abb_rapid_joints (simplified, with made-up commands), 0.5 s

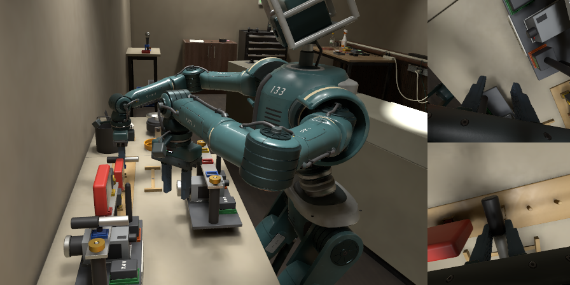R joints 84 47 -95 76 -92 79 31, 544 -308 72, 1 1 -100, -1 -100 -1, 22. L joints 98 50 -90 119 97 -92 -63, 390 177 200, 0 -1 -100, 73 -68 1, 42. Torso joints 407. Base. Camera 453 989 628, -17 -92 -35, -99 17 4
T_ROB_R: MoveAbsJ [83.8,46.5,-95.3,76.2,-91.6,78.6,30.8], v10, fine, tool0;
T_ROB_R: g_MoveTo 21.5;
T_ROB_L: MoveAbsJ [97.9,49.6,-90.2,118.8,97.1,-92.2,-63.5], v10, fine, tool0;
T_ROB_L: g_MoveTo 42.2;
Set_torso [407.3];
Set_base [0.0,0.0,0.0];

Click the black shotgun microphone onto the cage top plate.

T_ROB_R: MoveAbsJ [95.8,47.9,-91.4,96.9,-85.7,91.9,49.4], v300, fine, tool0;
T_ROB_R: g_MoveTo 10.6;
Set_base [0.1,0.0,0.0];
